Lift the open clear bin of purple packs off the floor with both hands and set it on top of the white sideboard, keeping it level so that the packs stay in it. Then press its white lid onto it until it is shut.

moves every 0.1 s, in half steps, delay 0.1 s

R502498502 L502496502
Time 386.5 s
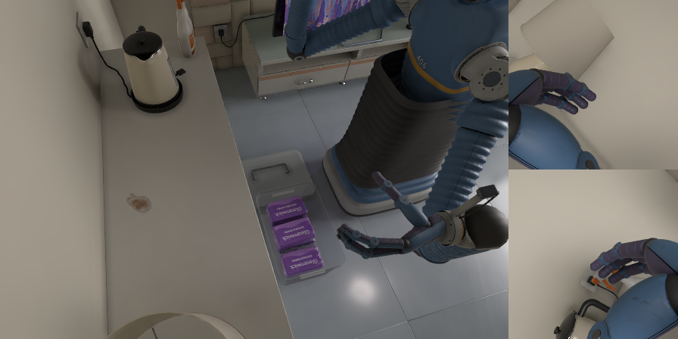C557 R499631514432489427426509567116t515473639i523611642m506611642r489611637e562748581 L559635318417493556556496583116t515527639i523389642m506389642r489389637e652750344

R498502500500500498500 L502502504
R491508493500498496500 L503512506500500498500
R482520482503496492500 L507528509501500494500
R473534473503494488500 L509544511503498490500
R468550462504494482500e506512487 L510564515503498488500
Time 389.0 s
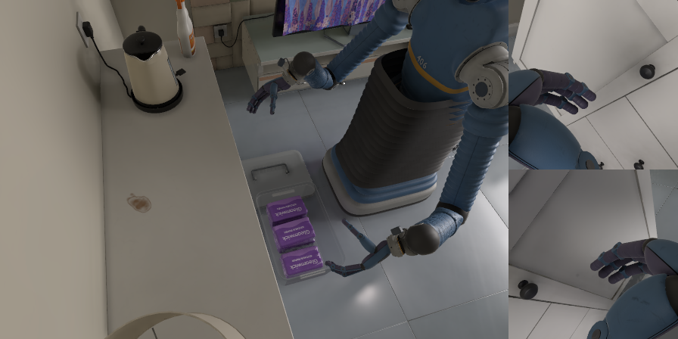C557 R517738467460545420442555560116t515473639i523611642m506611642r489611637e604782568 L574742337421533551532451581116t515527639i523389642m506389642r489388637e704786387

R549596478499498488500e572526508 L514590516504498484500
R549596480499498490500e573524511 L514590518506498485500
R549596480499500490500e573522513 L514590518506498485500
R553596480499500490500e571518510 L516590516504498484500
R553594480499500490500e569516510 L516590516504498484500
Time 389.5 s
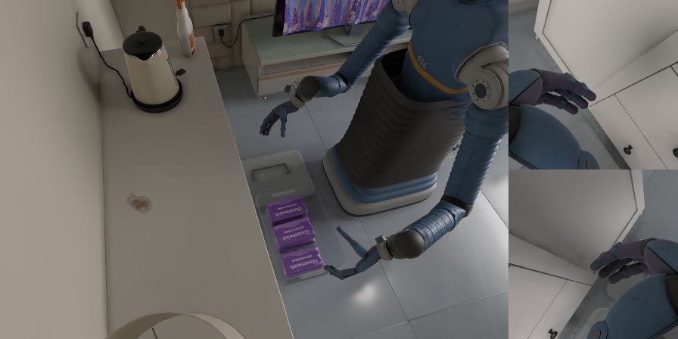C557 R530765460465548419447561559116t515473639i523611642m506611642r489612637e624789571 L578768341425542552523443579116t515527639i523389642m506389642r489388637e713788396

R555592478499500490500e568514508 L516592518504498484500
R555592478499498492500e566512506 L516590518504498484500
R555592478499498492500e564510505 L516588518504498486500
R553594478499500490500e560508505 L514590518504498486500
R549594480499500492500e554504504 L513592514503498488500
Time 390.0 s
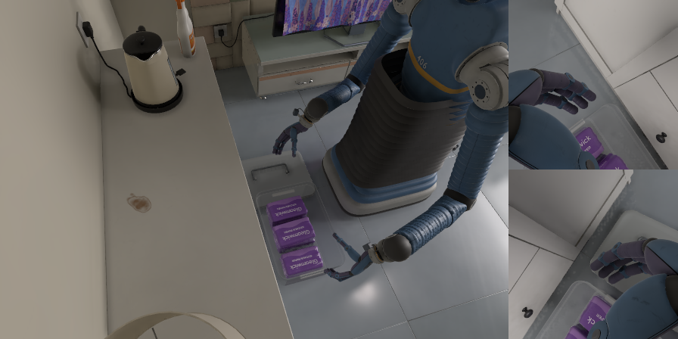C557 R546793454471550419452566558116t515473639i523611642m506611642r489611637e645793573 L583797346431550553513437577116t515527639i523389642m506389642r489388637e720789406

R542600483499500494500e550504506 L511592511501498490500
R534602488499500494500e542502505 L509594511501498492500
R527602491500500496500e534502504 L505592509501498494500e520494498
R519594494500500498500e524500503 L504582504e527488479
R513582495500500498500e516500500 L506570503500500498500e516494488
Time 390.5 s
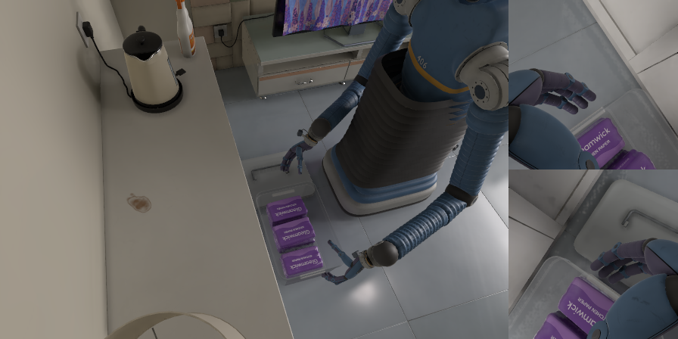C557 R555821450473551418455568558116t515473639i523611642m506611642r489612637e655794575 L585823348434553553508435576116t515527639i523389642m506389642r489388637e725788407

R508560499e510500499 L504552502e502500502
R506540501 L502534502e495502505
R502520502 L500516502e496502504
R500504500
hold
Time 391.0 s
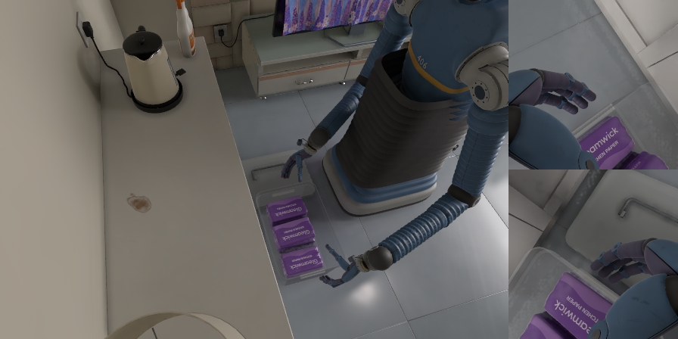C557 R556831450473551418456569558116t515473639i523611642m506611642r489612637e657794575 L585832349434553553508435575116t515527639i523389642m506389642r489388637e725788408

hold
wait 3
R500494502 L502492500
hold
hold
L500496502
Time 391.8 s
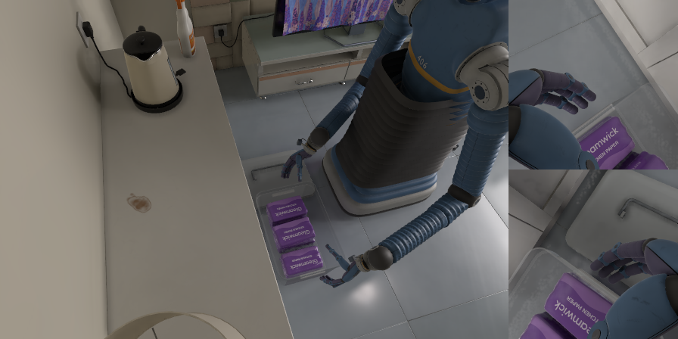C557 R556831450473551419456569558116t515473639i523611642m506611642r489612637e657794575 L585831349434554553508435575116t515527639i523389642m506389642r489388637e725788408

hold
R500498500 L500498502
R498510500 L498508504
R496524498 L493524505
R491546495 L487546509500498498500
R487562492e487502488 L484562512
R491570491 L486570513
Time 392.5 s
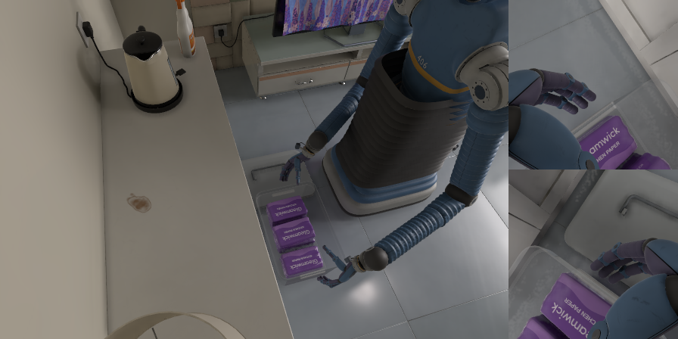C557 R554839449473551418456569558116t515473639i523611642m506611642r489612637e657794573 L583839350434554553507435575116t515527639i523389642m506389642r489388637e723789409

R495568491500498500500 L489568511e493500491
R501564488 L493562511e505492472
R503556488 L498556514e504494482
R506540483 L498540520
R507522477e484502486 L495522526
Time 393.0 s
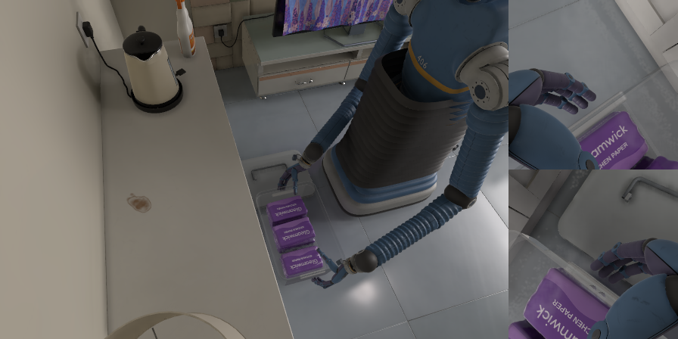C557 R554856445474551418455569557116t515473639i523611642m506611642r489612637e655794569 L581857353434554553507434575116t515527639i523389642m506389642r489388637e721789407

R507506475e473500493 L493506525
R507500477e474500495 L493498525
R509498473e487500486 L493496527e501502508
R509498471i499494502e492502481 L493498529i499506502e506498497
R509496473496498498500i498490503e487500486 L491500529i498510503e508496487
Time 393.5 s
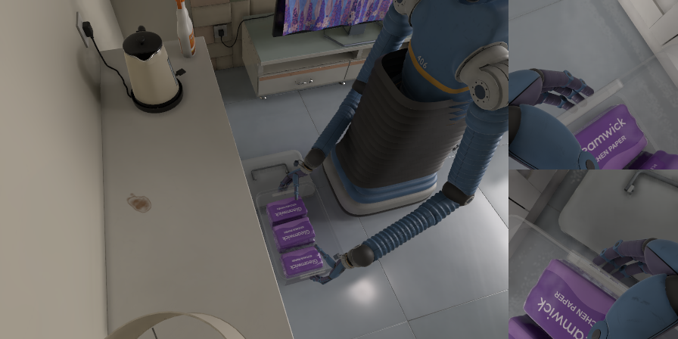C557 R555858440473553420455567560116t515473639i524620639m507615641r490614637e651795566 L580858359434555551505436577116t515527639i524380639m506384641r490385637e722790411

R507498475i498486504m499495502r499497501e480500496 L491500527i498514504m499506501r500504501e506496483
R507498477i498483505m498492502r499495502e482500498 Li498517505m499509502r499506502e502496486
Ri497481506m498491503r499494502e490500497 L491502523i497520506m499511502r499508502
Ri497478506m498490503r499493502 Li497522506m499512502r499509502
Ri497476506m498489503r499492502 L491500521510504503500i497524507m499513503
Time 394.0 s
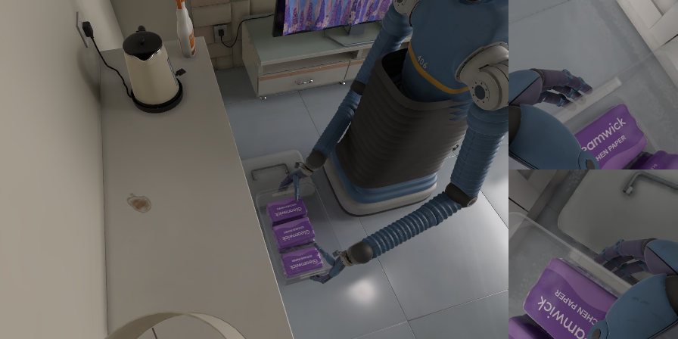C557 R555859439472555421456566561116t515473639i524622639m507616641r490616636e649794566 L580859359434557549505438578116t515527639i525378638m507382640r490383636e723789409

Ri497475506m498488503r498492502 Li496526507m499514503r499510503
Ri497473506m498488503r498492502 Li496528507m499515503r499510503
Ri497472506m498488503r498492502 Li496530506m499515502r499511503
Ri497470506m498487502r499492502 L491500525i497531506m499516502
Ri497469506m498487502r499492502 Li497532506r500511502
Ri497468505m498487502 Li497533506m500516502
R509490473i498467505r499492502 L491494527i497535505m500516502
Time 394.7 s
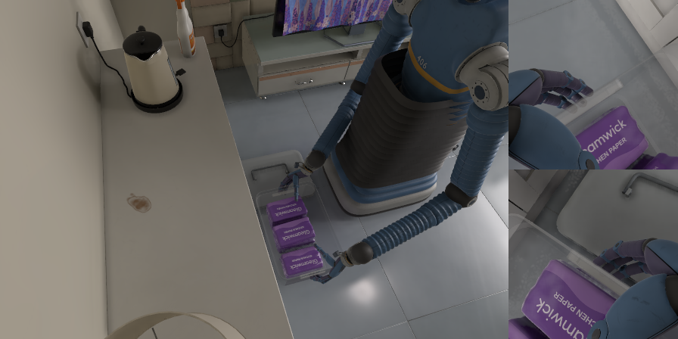C557 R555859440472555422456565562116t515473639i523618640m506613641r489612637e649795566 L580859359433557548504438579116t515527639i524382640m506386642r489387637e723789409

R511480471i498466505m498487503 L493484525i497536505m500516502r500510502
R512462467i498465505r499493502 L493468523i497537505m500517502
R513438461i498463505e492498497 L496446520510504503500i497537505
R513416455488492499500i499462505m499486502e488498497 L498426514i497537505r501510502
R516400450m500486502r501492502e489498491 L503408508510504503500i497537505m501517501
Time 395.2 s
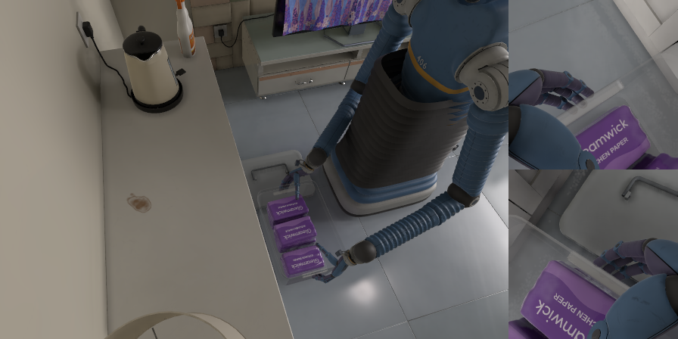C557 R555852439472556422457565562116t515473639i522617640m505613642r488612637e649795566 L581851358433557548503438579116t515527639i523384640m505388642r489388637e725789409

R519388442488490499500i499461505m500485502e488500482 L506396503511502505500
R519382438r501492502e483500476 L510392499511502505500i497537504
R522382432488488499500e482502468 L515390496510502503500
R522382428486486498500e459498471 L515390492510502503500m501516501
R523384426486486498500m499485501e432492478 L517392490511502505500i497537504r501508501
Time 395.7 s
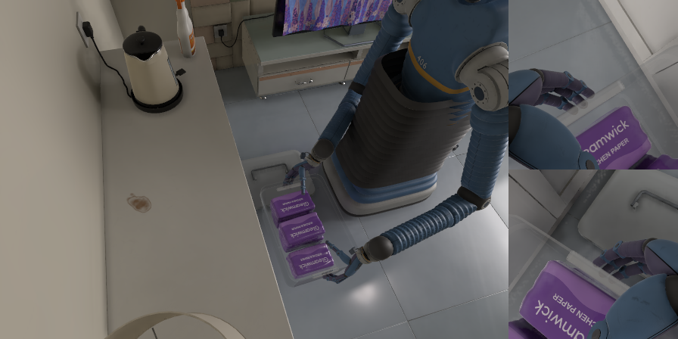C557 R558825431475556421455565561116t515473639i523617640m506612642r489612638e646794563 L587825350431558544499439579116t515527639i523385641m506389642r489389638e732785404

R521384424488486499500i499461504m499484501e437492467 L518392488511502505500
R523386422488486499500r501491501e456494449 L516392486511500505500
R523386422486486498500e467494438 L516392486509500505500
R519384420486484498500e466492432 L516392486509500505500r500507501
R519384420488484497500e464490425 L516392486511500505500i496537504
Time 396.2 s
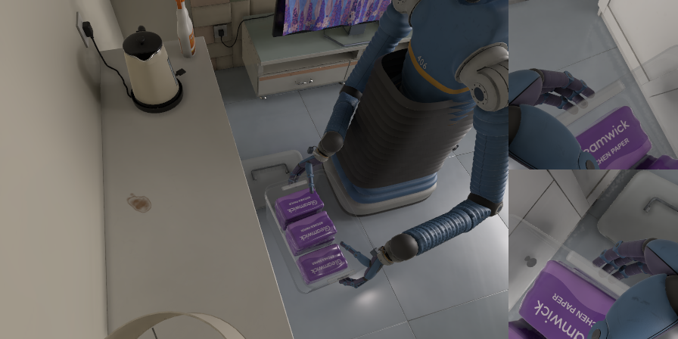C557 R561795416480556419450565557116t515473639i523616641m507611641r490611637e631792550 L596795338428557539494439579116t515527639i524385641m506389642r490389638e738780394

R519384420486484496500e463486421 L514394486511500505500
R517386421486484498500r499492502e463482421 L512394485511500505500m501517500
R515386423488482499500m498484502e440474429 L510390487509500505500
R513384423488482497500e411462437 L507390489509500505500
R511382425486482496500m498484503e389448447 L505390491511500507500
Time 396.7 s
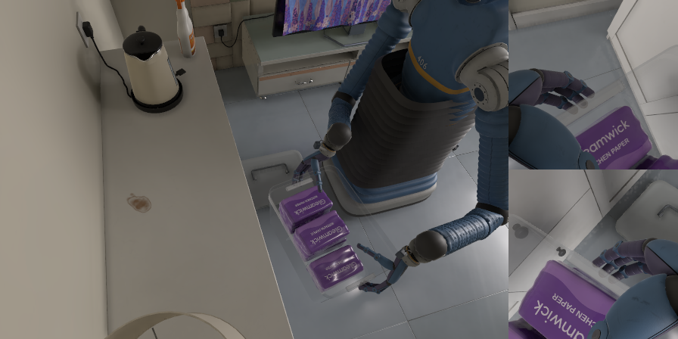C557 R562771404486556418446565554116t515473639i523616640m507612641r490612637e620788536 L602770328425558534488439578116t515527639i524384640m506389642r490389637e738776384

R510382429486482496500e387438451 L503388492509500507500
R510382433486482496500e378424456 L500388496509500505500
R508380434488482497500e385418454 L498386500509500505500
R507380438488482497500e388408457 L496386502509500507500r500508502
R509378443488482497500e390400463 L495386505509500507500m500518501
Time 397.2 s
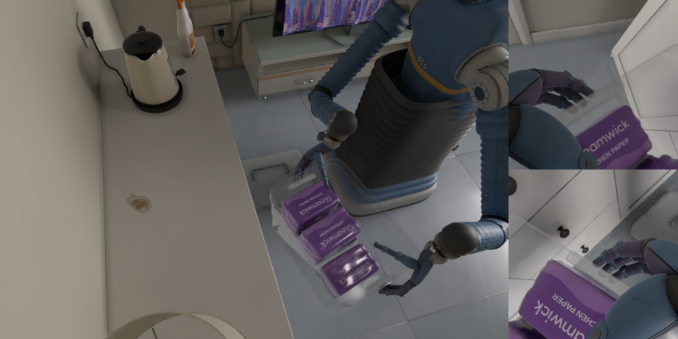C557 R560743391493556417442565549116t515473639i523616640m506612642r490612637e587770524 L606742319423558527481439577116t515527639i524384640m506388642r490388637e734770369

R508378449488482497500e399396464 L495384509509500507500e472458426
R507376455487484494500m498483502e416400464 L494382513509502507500m500519501e509420406
R509376459487484494500e423394469 L492382517509502507500e522400400
R508374463489484495500e439402467 L490380521509502507500i495538504m501519501e517392405
R506376466489484495500m498482502e445400471 L487380525509502507500e510392415
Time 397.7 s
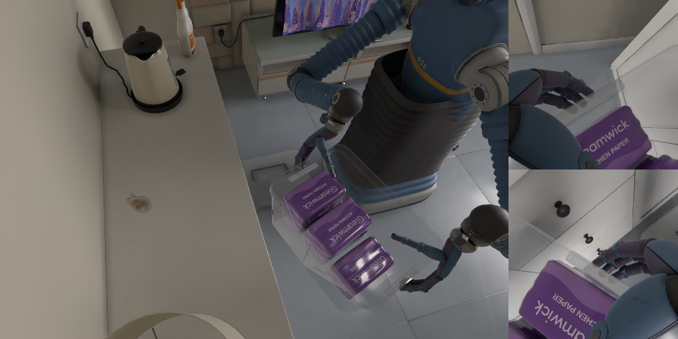C557 R557713384499556417439565545116t515473639i523616640m506612642r490612637e558740517 L608713316421557521476439575116t515527639i524384640m506388642r489388637e734751346

R505376470489484495500m498482503e455404475 L485380528509502507500m501520501e501394422
R503376476488484497500e454398483 L480382532509504507500e480410431
R503376478m497482503e455390493 L476382531509504507500e475408437
R498378484487488494500e458388499 L470382535509504507500r501509502e479394439
R495378487489488495500i499462504m497481502e463382508 L464382536e474390443
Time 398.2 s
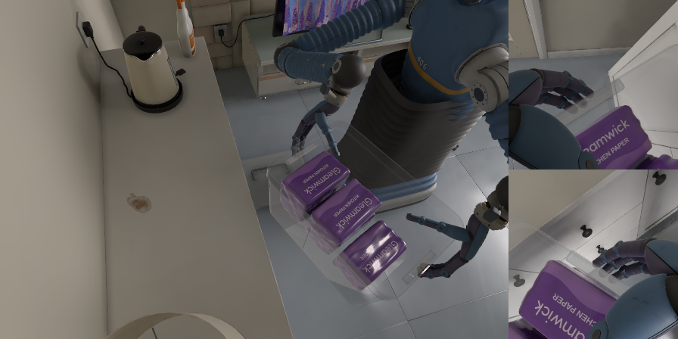C557 R551683383503556417437565542116t515473639i523616640m506612642r490612637e542709515 L606683317420557517471438573116t515527639i523383640m506388642r489388637e734721324

R491384493489488495500r499491502e468386514 L453388539m501521501e464396449
R482388496e476396517 L443392538e461392455
R474398499489494495500e486422513 L431400538507510509500i496538505e464382460
R468410502489496495500m498480502e488426519 L417412537507512509500m501522502
R459422505489498495500e491440521 L405424535509514509500r500510502
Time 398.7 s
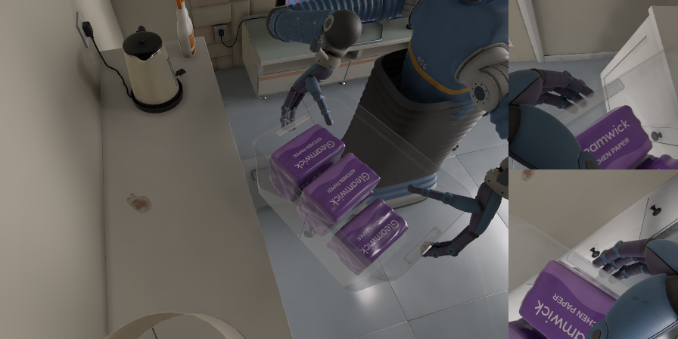C557 R540656387504556417437565542116t515473639i523616640m506612642r489612637e533676522 L595656321420558517471439574116t515527639i523383640m506388642r490388637e726688311

R453434507487500494500e496466514 L393438534509518509500
R449448506487502494500i500462504 L386452531509518509500
R447464506489504495500 L380466530509520509500
R443474505488504497500 L376476530509520509500m501523501r500510501
R443480503486504496500 L376482530509520509500e439388509
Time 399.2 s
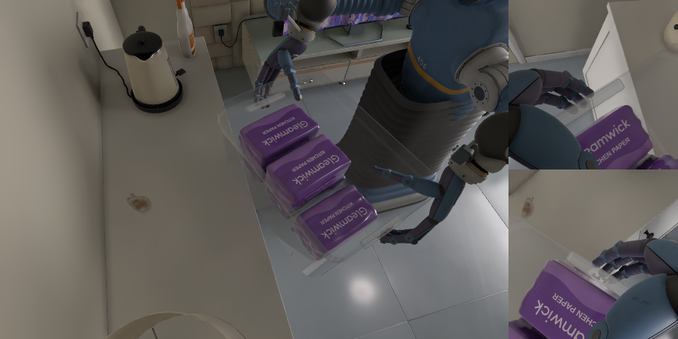C557 R518644395495556417441565547116t515473639i523616641m506612642r489612637e530662532 L565645324423558526479438576116t515527639i523384640m506388642r489388638e714644308

R442486499486506496500 L376486530507520509500m501523501e424398513
R442492497488506497500m497479502 L374490528509520509500e416408516
R442494497488504497500r499491501 L374492528509520509500e407418519
R440496495488504497500e501510494 L374494528509520507500m501523501e399430520
R438496493488506497500e501510488 L376494530509520507500e393444522
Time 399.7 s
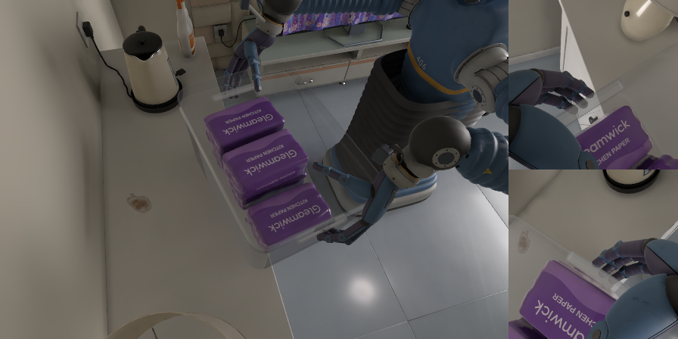C557 R498644400487556418446565553116t515473639i523615641m506611642r489611637e530661535 L538644324426558534488438577116t515527639i523384640m506388642r489389637e698623311

R439496489488506499500m498480503e502510484 L376496530509518507500e389456523
R439500487488504499500r500493502e502514480 L376498528507518507500e382468527
R435502484488502499500e503512476 L376500528507518507500r501508502
R436506482488502499500e503514470 L378502528509516507500i496537504m501522500
R440508479488502499500i499464504r499494501e506516468 L384504529509516507500r500507502
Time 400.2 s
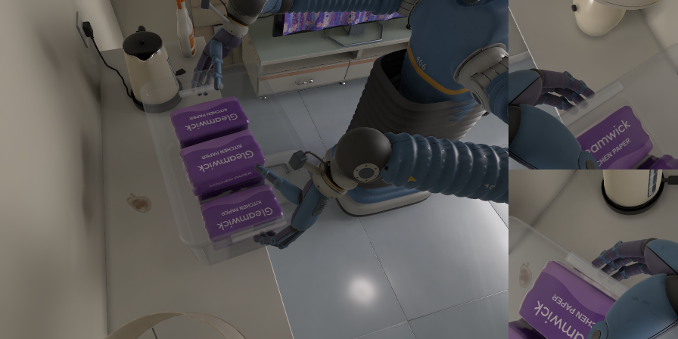C557 R473646404478556420453566559116t515473639i524614641m506610642r490610638e530659535 L505647323430558543496438578116t515527639i523385641m506390642r490390638e666609320

R445510473488502499500e506512462 L394508528509514507500r500506501
R451510470488500501500m497481502r499495501 L404510527509514507500
R461512469488498501500 L418510527
R471510468m497482502 L434506529509510505500m501520500r500505501
R485504470r500496501 L450502532
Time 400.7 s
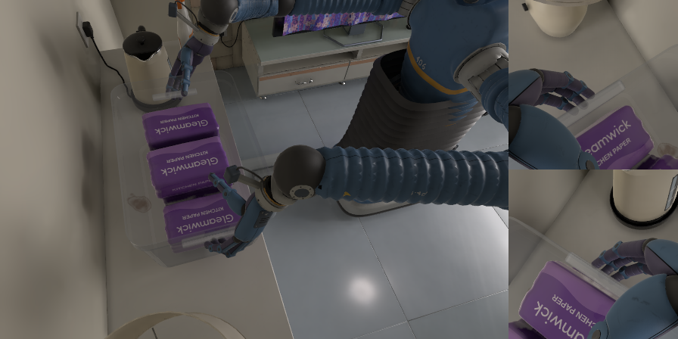C557 R455652403474555421456566561116t515473639i523614641m506610642r489610638e531659530 L484653321432557547501437578116t515527639i523386641m506390642r489390638e645610326

R497496471 L464496534507508505500r500504501
R507494473490494499500m498482501 L476492535i496535504
Rr500496501 Lm501519500r501503501
R517490472m498483501r500497501 L490490535509508505500
hold
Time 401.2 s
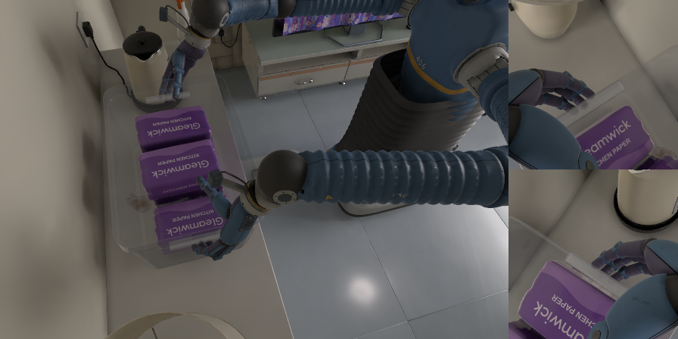C557 R453653403473555421456566561116t515473639i523613641m506610642r489610638e531659529 L480654321432557546501438578116t515527639i523386641m506390642r490390638e641611327

Lr500503500
Lm501518500
Rm497484502r500498501 Lr500502500
hold
Li496535504
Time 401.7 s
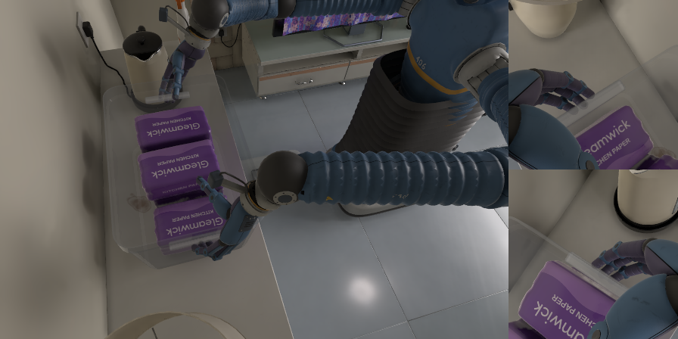C557 R452653403473555421457566561116t515473639i523614641m506610642r490611638e531659529 L480654321432557547502438578116t515527639i523386641m506390642r490390638e641611327

Lm502517500
Rm497485501 Lr500502500
Rr499498500 Lr500501500
Li496534505
hold
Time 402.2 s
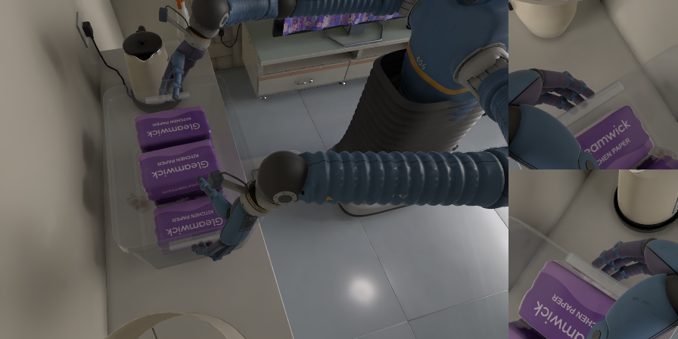C557 R452654403473555421457566561116t515473639i523614641m506610642r489611638e531659529 L480654320432557547502438578116t515527639i523385641m506390642r489389637e641611327

Rm498485502
Rr500499500 Lm502517501
Rm498486502
Li496536505
Lr501502501
hold
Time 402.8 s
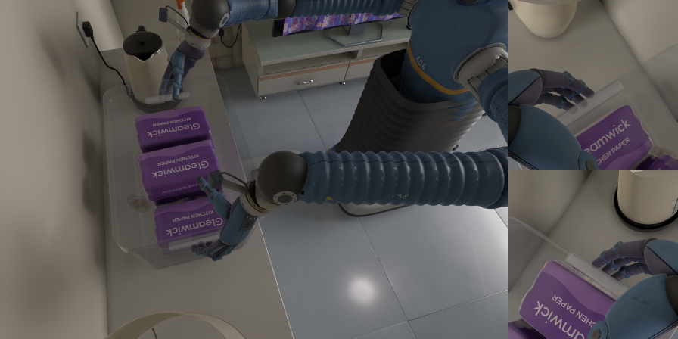C557 R452654403473555421457566561116t515473639i523614641m506610642r489611637e531659529 L480654321432557547502438578116t515527639i523384641m506388642r490388637e641611327

R517490474490492501500m498486502 L492488535
R517496474 L492494535i496537504r500502501
R519502474 L492500535m501518500
R519506474 L492504535
R517506474m498487502r500499501 L492504535r500503501
R517502474 L492502535m502519500
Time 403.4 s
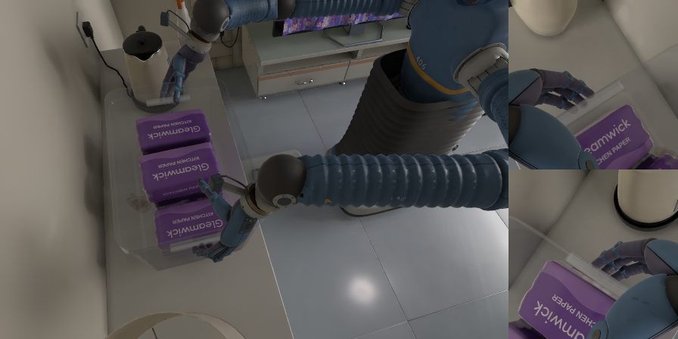C557 R452656403473555421456566561116t515473639i523614641m506611642r489611637e531661529 L480657321432557547502438578116t515527639i523385641m506389642r490388638e641612327

R519500476 L492502535i496537504r500503500
R519500476 L492500535m501518501
R517500478r500499500 L492500531m501517501
R514498484e501514492 L493498525r499501500
R511494489e500512496 L496498520
